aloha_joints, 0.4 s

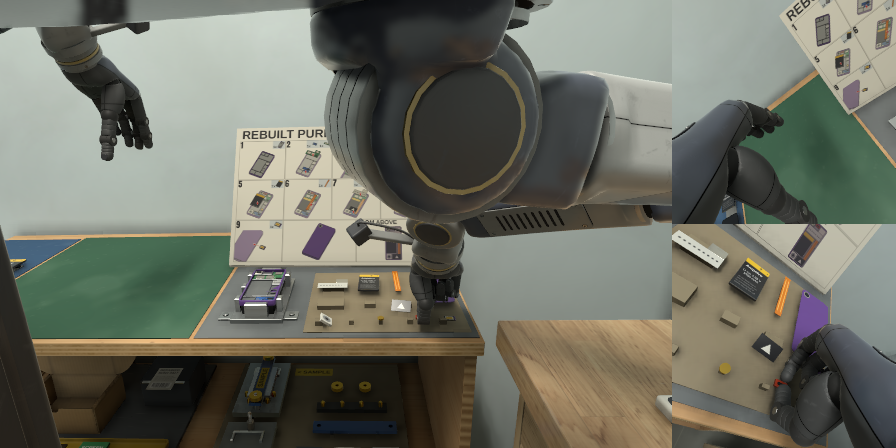R joints 74 80 -116 119 31 -58 75, 427 -266 2, -1 0 -100, 99 -14 -1, 0, tips 17 36 106, 19 55 108, 7 44 64, -9 41 57, -21 41 52. L joints 52 99 -64 107 75 -91 53, 490 189 271, 0 0 -100, -100 0 0, 96, tips 15 12 123, 21 -106 124, 4 -106 125, -13 -107 122, -28 -104 102. Torso joints 580. Base. Camera -192 -174 362, 95 6 -31, 5 -100 -3
[0.913, 1.723, -1.119, 1.862, 1.318, -1.583, 0.930, 1.00, 0.015, 0.012, 0.123, 0.021, -0.106, 0.124, 0.004, -0.106, 0.125, -0.013, -0.107, 0.122, -0.028, -0.104, 0.102, 1.294, 1.389, -2.027, 2.077, 0.534, -1.014, 1.301, 0.00, 0.017, 0.036, 0.106, 0.019, 0.055, 0.108, 0.007, 0.044, 0.064, -0.009, 0.041, 0.057, -0.021, 0.041, 0.052, 0.580, 0.000, 0.000, 0.000]

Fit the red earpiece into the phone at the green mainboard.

[0.912, 1.723, -1.119, 1.862, 1.318, -1.583, 0.930, 1.00, 0.015, 0.012, 0.123, 0.021, -0.106, 0.124, 0.004, -0.106, 0.125, -0.013, -0.107, 0.122, -0.028, -0.104, 0.102, 1.295, 1.429, -1.979, 2.106, 0.599, -1.036, 1.284, 0.00, 0.018, 0.042, 0.102, 0.020, 0.049, 0.104, 0.007, 0.044, 0.063, -0.010, 0.043, 0.056, -0.022, 0.042, 0.051, 0.580, 0.000, 0.000, 0.000]
